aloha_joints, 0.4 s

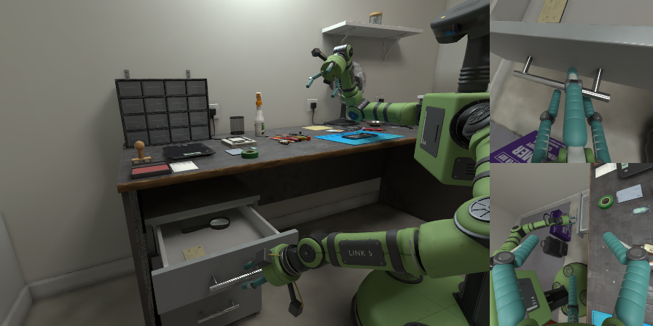R joints 85 44 -29 104 -71 90 -2, 449 -111 508, 27 79 -55, 94 -34 -3, 102. L joints 40 67 -68 90 55 -18 30, 573 361 18, 72 -21 -66, -16 -98 13, 43. Torso joints 429. Camera 385 865 483, 35 -90 -27, -94 -35 -3
[0.695, 1.172, -1.182, 1.565, 0.957, -0.315, 0.523, 0.43, 1.475, 0.774, -0.508, 1.808, -1.235, 1.568, -0.030, 1.00, 0.429]

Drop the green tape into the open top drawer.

[0.679, 1.259, -1.163, 1.674, 0.946, -0.332, 0.553, 0.43, 1.475, 0.775, -0.507, 1.810, -1.235, 1.568, -0.029, 1.00, 0.429]
